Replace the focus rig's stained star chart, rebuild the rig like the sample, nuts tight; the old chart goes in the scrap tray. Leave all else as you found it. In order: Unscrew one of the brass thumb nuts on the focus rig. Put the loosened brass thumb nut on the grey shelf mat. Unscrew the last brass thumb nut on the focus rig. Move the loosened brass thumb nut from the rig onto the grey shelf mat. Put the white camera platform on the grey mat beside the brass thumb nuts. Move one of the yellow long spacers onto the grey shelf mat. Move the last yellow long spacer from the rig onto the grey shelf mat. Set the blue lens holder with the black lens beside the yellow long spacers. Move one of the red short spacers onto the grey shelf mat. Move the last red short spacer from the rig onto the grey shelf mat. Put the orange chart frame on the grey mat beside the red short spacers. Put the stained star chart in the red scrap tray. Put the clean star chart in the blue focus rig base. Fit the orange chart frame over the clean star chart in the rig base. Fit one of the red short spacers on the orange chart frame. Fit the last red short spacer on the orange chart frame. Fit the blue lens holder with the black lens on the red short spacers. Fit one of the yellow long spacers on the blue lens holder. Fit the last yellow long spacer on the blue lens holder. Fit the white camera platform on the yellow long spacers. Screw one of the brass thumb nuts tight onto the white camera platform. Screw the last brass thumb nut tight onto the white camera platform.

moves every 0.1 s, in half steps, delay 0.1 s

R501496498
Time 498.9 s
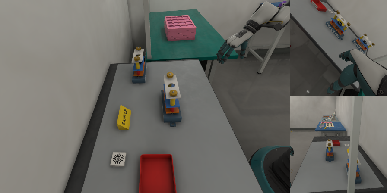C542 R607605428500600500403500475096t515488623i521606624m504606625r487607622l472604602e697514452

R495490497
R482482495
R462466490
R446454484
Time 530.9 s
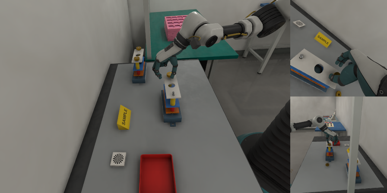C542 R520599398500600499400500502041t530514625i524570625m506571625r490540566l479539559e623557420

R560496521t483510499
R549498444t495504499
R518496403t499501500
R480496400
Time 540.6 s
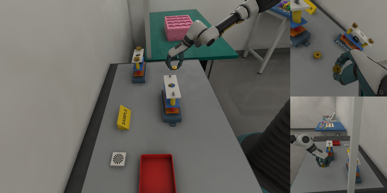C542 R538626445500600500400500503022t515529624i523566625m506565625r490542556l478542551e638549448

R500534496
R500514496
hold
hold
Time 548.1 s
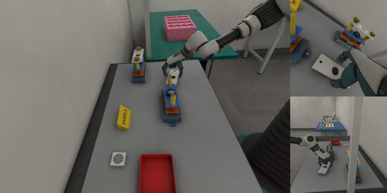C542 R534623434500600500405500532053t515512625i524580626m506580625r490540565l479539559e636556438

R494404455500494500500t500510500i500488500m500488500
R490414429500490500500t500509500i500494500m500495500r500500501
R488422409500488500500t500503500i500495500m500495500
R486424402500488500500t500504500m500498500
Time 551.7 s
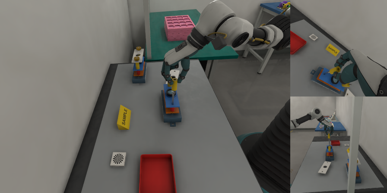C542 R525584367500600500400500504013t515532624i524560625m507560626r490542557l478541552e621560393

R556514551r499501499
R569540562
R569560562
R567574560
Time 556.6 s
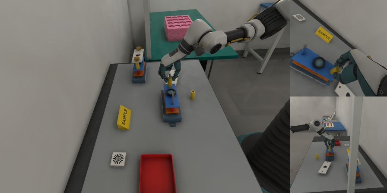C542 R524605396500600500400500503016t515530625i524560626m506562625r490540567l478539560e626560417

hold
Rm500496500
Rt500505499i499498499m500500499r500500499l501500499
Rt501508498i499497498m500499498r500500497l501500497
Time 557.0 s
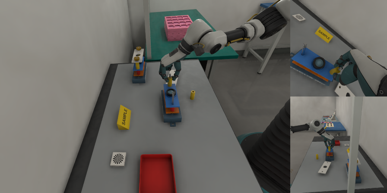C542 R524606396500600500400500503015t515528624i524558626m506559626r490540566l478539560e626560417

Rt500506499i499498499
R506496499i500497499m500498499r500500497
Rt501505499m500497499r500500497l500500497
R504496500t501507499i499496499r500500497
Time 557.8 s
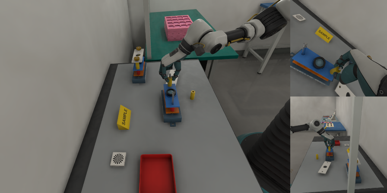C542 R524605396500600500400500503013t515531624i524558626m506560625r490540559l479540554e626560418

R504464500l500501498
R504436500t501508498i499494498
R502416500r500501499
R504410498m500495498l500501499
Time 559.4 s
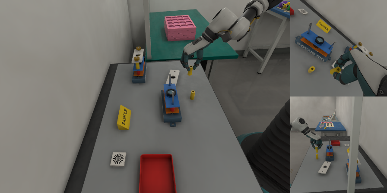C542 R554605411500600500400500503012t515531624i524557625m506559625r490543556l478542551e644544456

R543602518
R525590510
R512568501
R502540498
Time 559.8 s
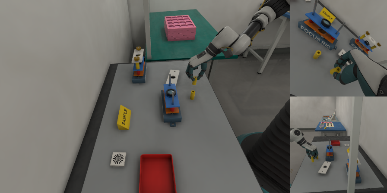C542 R560623414500600500400500503012t515531624i524557625m506559625r490543556l478542551e654555449

R500516498
hold
R500498498
hold
Rt501507498i499496499m500497499
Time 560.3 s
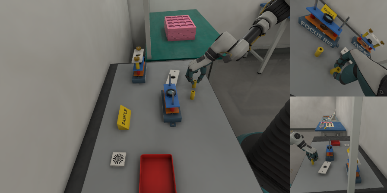C542 R560626414500600500400500503012t515531624i524557625m506559625r490543556l478542551e655557447

Rt500502500i500499500m500499500
R500498498t500499500i500501500m500501500
Rt500497500i500503500m500503500
Rt500495500i500505500m500505500
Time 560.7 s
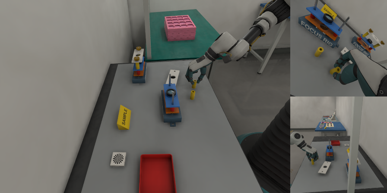C542 R559626414500600500400500503015t515529624i524559625m507561625r490543556l478542551e655557447

Rt500483500i500520500m500518500r500498503l500499504
R500494498t500477500i500527500m500525500r500499503l500499503
R500478498t500482500r500498507l501498506
R500462498r500499503l500499503
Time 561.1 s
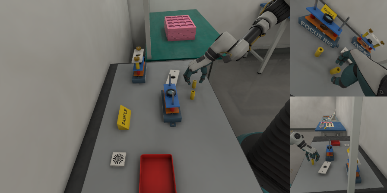C542 R559625414500600500400500504059t515509624i524583626m507584625r490542559l478540554e654556448

R497452488r500500502l500500503
R492456473r500500502l500500502
R480454448
R468450425
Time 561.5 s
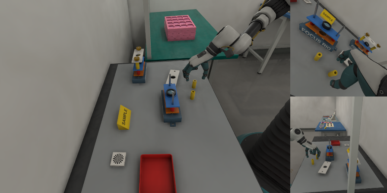C542 R558617410500600500400500504066t515506624i524587625m507587625r490541563l478540558e652555449

R458444408r500500502l500500501
R450446405
R435454412
R418464425r500499501l501500501
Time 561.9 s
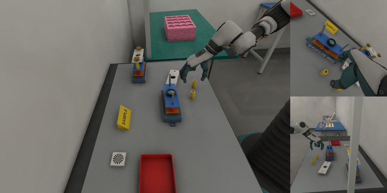C542 R548607393500600500400500504066t515506624i524587625m507587625r490541565l478540559e644565430

R403478439r500499501
R398488453
R411498464
R430506476
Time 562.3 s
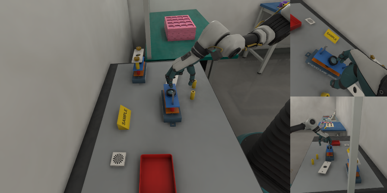C542 R529604382501600500400501503066t515506624i524587625m507587625r490540566l479540560e629565409

R461526487
R482542494
R498548500
R500540500t500506500i500494500m500494500
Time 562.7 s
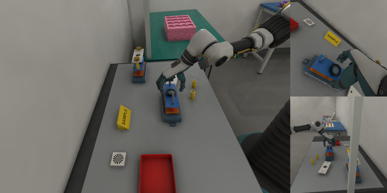C542 R524612381501600500400501503066t515506624i524587625m507587625r490540566l479540560e626563402

R502524498t500503500i500499500m500499500
R502510500t501507500i499497500m500497500r500500499l500500499
Rt500504500i500495500m500495500r500500501l500499500
Rt500504500i500495500m500495500
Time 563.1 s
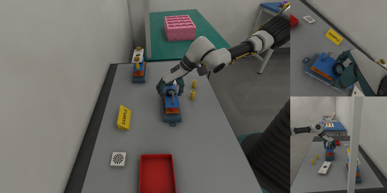C542 R523616381500600500400500503056t515512624i523583626m507583625r490540565l479539559e626564401

Rt500504500i500495500m500495500r500500501
Rt500502500i500499500m500499500
Rt500508499i500497499m500497499r500500498l500501499
Rt501514499i499495500m500495499r500500497l501500497
Rt501515498i499494499m499494498
Rt501515498i499492499m499492498r500500497l501501497
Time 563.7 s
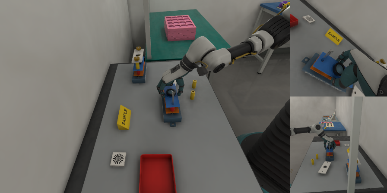C542 R523616381500600500400500504052t515514624i524581625m507581625r490540564l479539558e626564401

Rr500500497l501500497
Rm500492499r500500497
Rr500500497l500500498
R502492498
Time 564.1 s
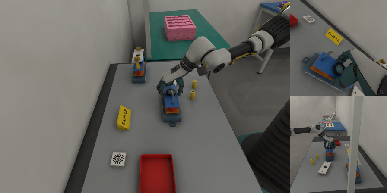C542 R523616381500600500400500503051t515514624i523580625m506580625r490540561l480539555e626564401

R502478498r500500497l500500498
R502462498
R502446498t500515498r500501498l500501498
R502440498
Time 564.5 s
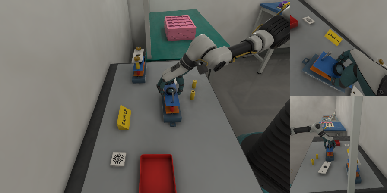C542 R523611381500600500400500504051t515514624i523580625m506580625r491540558l479539553e626563402

R502434498
R502434500r499501499l500501499
R502434500
R504440500
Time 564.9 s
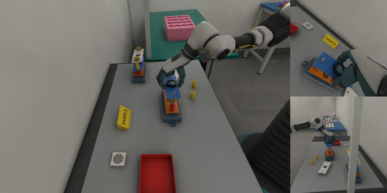C542 R523600381500600500400500504051t515514624i523580625m506580625r490541557l479541551e624562405

R510452503500502500500r500502499l500501500
R519468512500504500500
R542486528500510500500
R563502542500516500500
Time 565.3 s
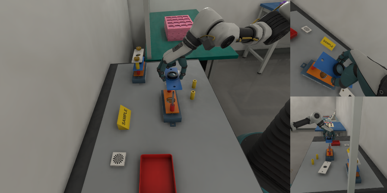C542 R525592382500600500400500505051t515514624i523580625m506580625r490543556l478542551e625562409

R580524555500520500500
R587542558500522500500
R589552560500522500500
R585554558500522500500
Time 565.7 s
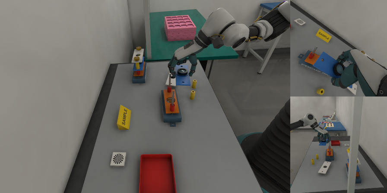C542 R540598392500600500402500519051t515514624i523580625m506580625r490543556l478542551e638565425

R578558553500520500500
R566562544500516498500
R544574528500510498500
R523580512
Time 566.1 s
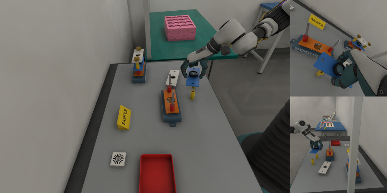C542 R554610402500600500405500531051t515514624i523580625m506580625r490543556l478542551e650565434

R508568501500502500500
R502546498
R500522498
hold
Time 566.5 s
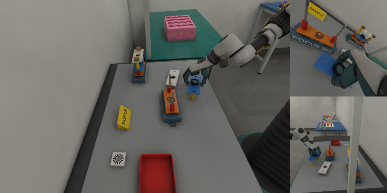C542 R556623403500600500405500532051t515514624i523580625m506580625r490543556l478542551e653568430

hold
hold
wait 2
R498498498
hold
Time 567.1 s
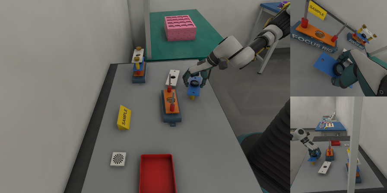C542 R556623403500600500405500532051t515514624i523580625m506580625r490543556l478542551e653568430

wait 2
Rt501511499i500495500m500495499
R500498498t500503500i500498500m500498500
Rt500499500i500501500m500501500
Rt500497500i500503500m500503500
Rt500495500i500505500m500505500
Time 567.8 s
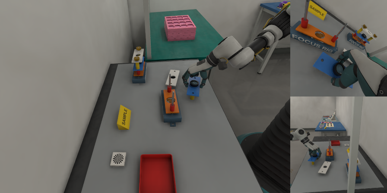C542 R556623403500600500405500532054t515512624i524581625m506581625r490543556l478542551e653568429

R502494498t500495500i500505500m500505500r500498503l500500503
R502476498i500503500m500503500r500498506l501498505
R500454498t500507500i500493500m500493500r500498510l501497508
R495434492t500513500i500488500m500488500
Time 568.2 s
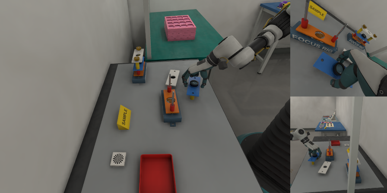C542 R556621403500600500405500532063t515507624i524586625m506586625r490541560l478541555e652567431

R486428481500496500500i500488500m500488500r500500504
R467430459500490500500t500511500i500489500m500489500
R449434439500486500500t500503500i500495500m500495500
R436436422500484500500t500503500i500495500m500495500
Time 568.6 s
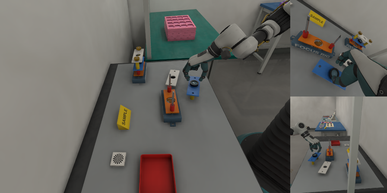C542 R552608399499600500404500528035t515521625i524571625m506571625r490540566l479539559e645566428

R433436418502484500500t501500500i500499500m500499500
R431436416502482500500t501504499i500497499m500497499
R431438418500482500500t500503500i500499500m500499500
R429454416500480500500t500504499i500498499m500498499
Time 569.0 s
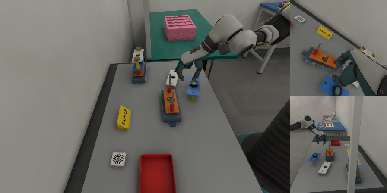C542 R538596383500600500402500517029t515524624i524568625m506568625r490540566l479539559e633567409

R429474414500480500500t500507499i500497500m500496499r500500497l500500498
R440500425500484500500t500500501i500501500m500501500r500499500l500500501
R453518442500488502500t500498501r500500501l500500501
R475544468l500500501
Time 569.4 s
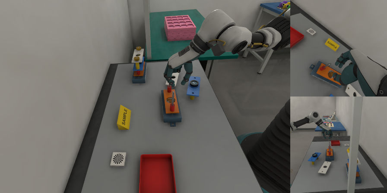C542 R525593368501600500400501506024t515528624i524567625m506567625r490540565l479539559e623562392

R491564487
R502586498
R504592502
R504580500
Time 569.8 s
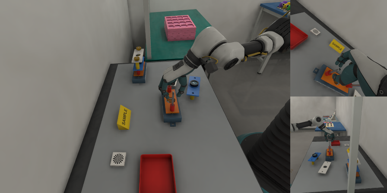C542 R523607365500600500400500504029t515525625i524569625m506569625r490540566l479539560e624562389

R504554498t500508499i500495500m500495500
R502526498t500512499i500489500m500489500
R502508500t500506500i500489500m500489500
Rt500498500i500496500m500495500
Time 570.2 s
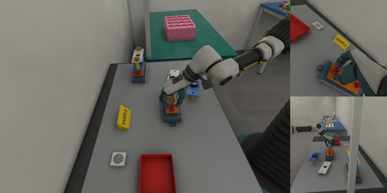C542 R523617365500600500400500504015t515531624i524562625m506562625r490540566l479539560e624562387

Rt500501500m500500499
Rt500507498i500499499m500499499r500500499l500500499
Rt501513497i499497499m500497499r500500497l501500497
Rt501513496i499496498m500495498
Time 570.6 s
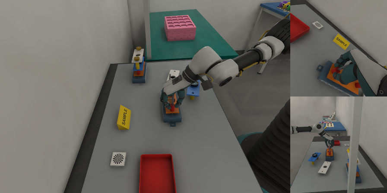C542 R523618365500600500400500504014t515531624i524559625m506561625r490540566l478539559e624562387

Ri499496499r500500497
Rm499494498r500500497l501500497
R502486500500498500500t500511497r500500497
R502466500r500500497
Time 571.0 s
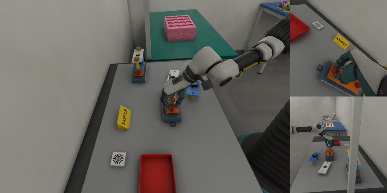C542 R523617365500600500400500504012t516532624i523559625m506560625r490540562l479539556e624562388

R502442500r500500497l500500498
R502420500
R502408500m500495498r500501497l500501498
R502402500
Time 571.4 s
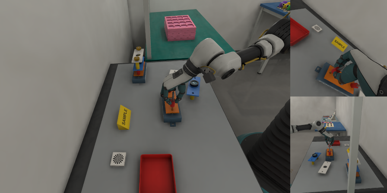C542 R523607365500600500400500503012t516532624i523558625m506560625r491540559l479539553e624562390

R502406500
R502418500r499501499l500501499
R504440496
R511464491
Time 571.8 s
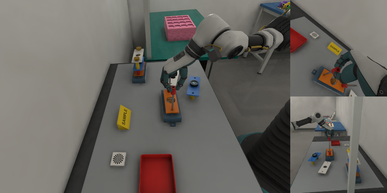C542 R523590365500600500400500503012t515532624i523559625m506560626r490541557l479541552e621560391

R519490484t500511497r500501499l500501499
R526510472
R540530459
R553544444
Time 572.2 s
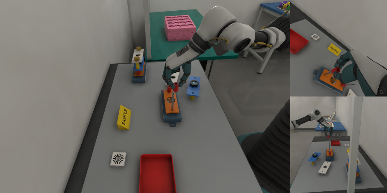C542 R526590362500600500400500503012t515533624i523559625m506560626r490542556l478542551e624562388

R562558437
R564570435
R557584443
R546594454
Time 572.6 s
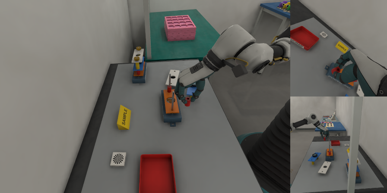C542 R537602350500600500400500503012t515533624i523559625m506560626r490542556l478542551e636568380

R533602469
R518600481
R511588491
R504564498
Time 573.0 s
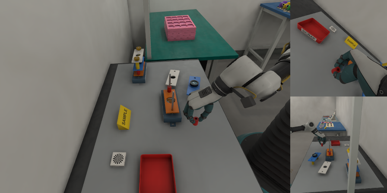C542 R542622344500600500400500503012t515533624i523559625m506560626r490542556l478542551e640569377

R502534500
R502512500
hold
hold
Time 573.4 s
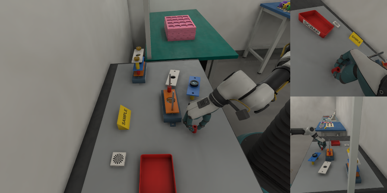C542 R542629344500600500400500503012t515533624i523559625m506560626r490542556l478542551e640569376

hold
hold
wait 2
Rt499510497m500494497r500501500
hold
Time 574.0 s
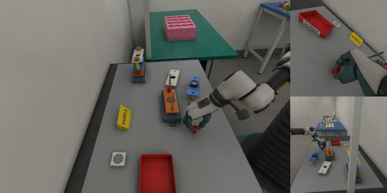C542 R543629344500600500400500503012t515533624i523559625m506560626r490542556l478542551e640569376

hold
Rt500505499i500498500m500497499
R504498500t501500500i500501500m500499500r500499500
Rt501498500i500502500m500502500
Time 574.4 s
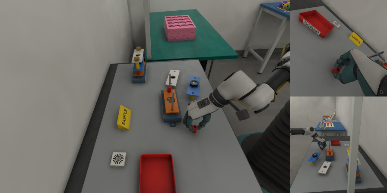C542 R543629344500600500400500503013t515532624i524559625m506561626r490543556l478542551e640569376

Rt500496500i500505500m500504500
R502498500t500493500i500508500m500508500r500499502l500499501
R502494500i500507500m500507500l500498505
R502476500t500497500m500504500r500499506l500499504
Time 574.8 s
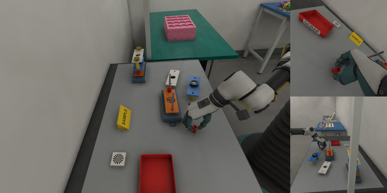C542 R543629344500600500400500503026t515526625i523566625m506568626r490541558l478541552e640569376

R502452500r500499504l501498504
R500418504l501499504
R497396514r500500502l501499504
R489388531r500500502
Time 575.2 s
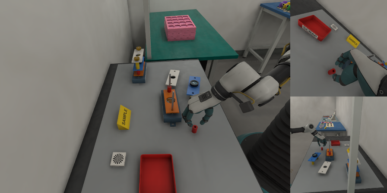C542 R542616345500600500400500503028t515525624i523568625m506569626r490540562l479539558e640570378

R484394551
R476404570r500500502l500500501
R473420586r500500502
R467444600
